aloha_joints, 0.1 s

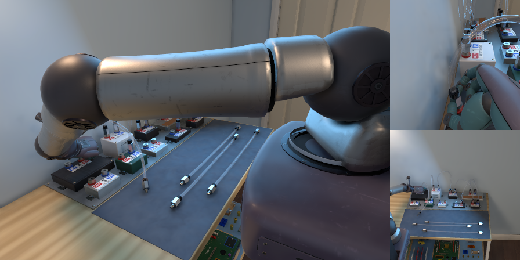R joints -27 92 -50 50 -11 35 152, 793 -57 53, 67 -12 -73, -14 -99 4, 6, tips 20 32 107, 19 61 108, 6 46 62, -10 43 56, -22 42 50. Torso joints 754. Base. Camera 81 360 451, 46 -79 -40, -87 -49 -3
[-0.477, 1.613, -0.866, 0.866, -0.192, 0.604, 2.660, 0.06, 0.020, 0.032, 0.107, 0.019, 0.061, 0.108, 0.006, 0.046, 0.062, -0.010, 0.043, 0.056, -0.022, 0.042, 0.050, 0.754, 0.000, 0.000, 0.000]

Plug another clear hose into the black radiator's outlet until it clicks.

[-0.473, 1.629, -0.866, 0.853, -0.190, 0.604, 2.667, 0.00, 0.020, 0.058, 0.089, 0.023, 0.037, 0.091, 0.006, 0.046, 0.062, -0.010, 0.043, 0.055, -0.022, 0.042, 0.051, 0.754, 0.000, 0.000, 0.000]
